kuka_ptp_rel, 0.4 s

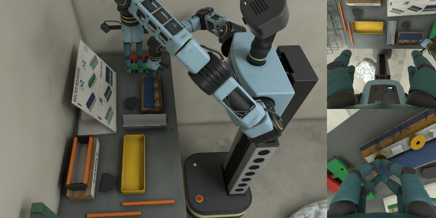R joints 24 71 -39 114 -117 82 151, 418 -351 80, 9 -5 -99, 44 90 0, 0, tips 18 -5 130, 19 4 130, -19 5 131, -19 -5 131. L joints 137 -7 -112 33 -41 115 -49, 473 18 544, 0 0 -100, 0 -100 0, 112, tips 19 66 131, 19 -66 131, -19 -66 131, -19 66 131. Torso joints 787. Base. Camera 417 683 1125, -4 -60 -80, -100 5 1

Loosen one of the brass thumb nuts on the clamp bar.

R: PTP_REL {A1 2.20, A2 1.09, A3 -2.55, A4 -0.58, A5 6.15, A6 -2.94, A7 -52.86}
L: PTP_REL {A1 -0.14, A2 -0.31, A3 -0.05, A4 -0.61, A5 -0.07, A6 0.21, A7 -0.22}
